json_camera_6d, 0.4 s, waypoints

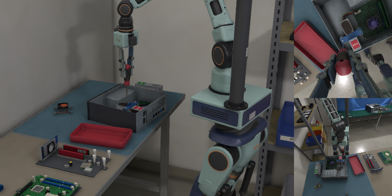R -90 -117 2029, 0 93 38, 69 -27 67, 29. Base. Camera 945, 0 -92 -38
{"arm": {"position": [-0.090, -0.117, 2.029], "rotation": [-0.726, -0.262, 0.636, 0.688, -0.271, 0.673], "gripper": 0.029}, "base": [0.000, 0.000, 0.000]}

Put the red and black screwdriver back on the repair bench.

{"arm": {"position": [-0.112, -0.124, 1.997], "rotation": [-0.726, -0.263, 0.636, 0.688, -0.271, 0.673], "gripper": 0.019}, "base": [0.000, 0.000, 0.000]}
